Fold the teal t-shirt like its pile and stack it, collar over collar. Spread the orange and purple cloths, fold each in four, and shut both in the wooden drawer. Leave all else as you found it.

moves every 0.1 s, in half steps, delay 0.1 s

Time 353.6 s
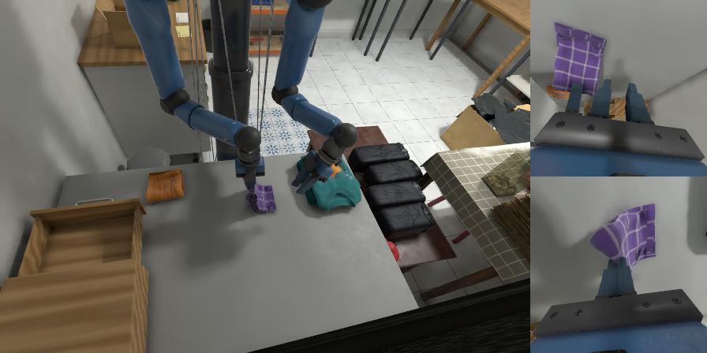C554 R504704382508600495599493511004e436657432 L542689370452582469535485408027e531656456

R499446487491496504500
R493450486490498502500
R485454483490498502500
R476456478492496502500
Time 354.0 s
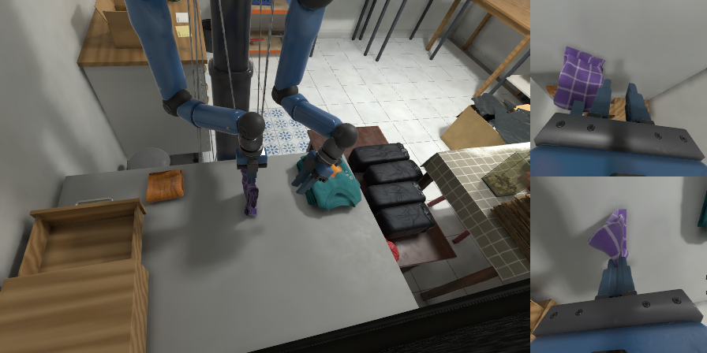C554 R504692379505599488599497513005e438656430 L542689370452582469535485408027e531656456

R469458471492496502500
R461460468490498502500
R455464466490498502500
R452466463490496502500
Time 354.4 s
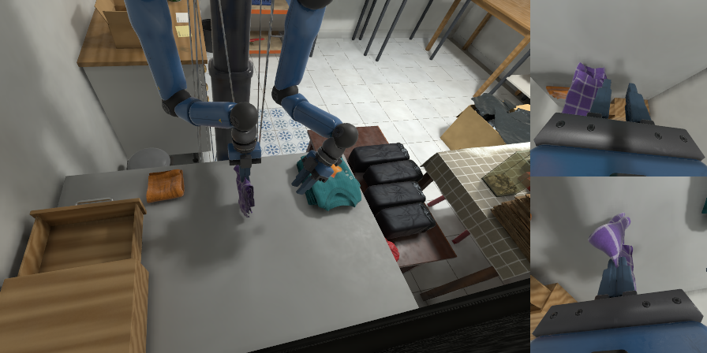C554 R497682373505598481599498516005e437656430 L542689370452582469535485408027e531656456

R462476471492498502500
R481490487
hold
hold
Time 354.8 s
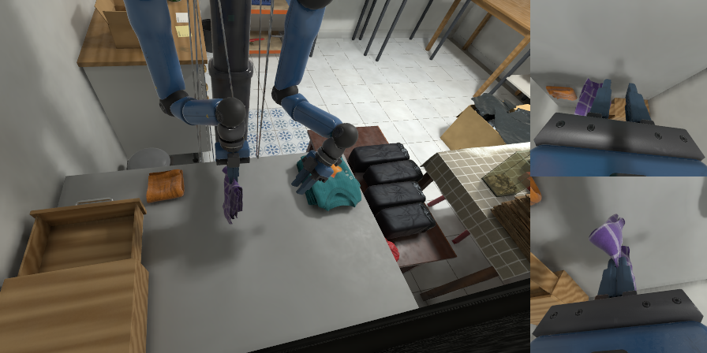C554 R489677367504597476598500518005e436657430 L542689370452582469535485408027e531656456

hold
hold
hold
R500492500e500494500 L500492500e500494500
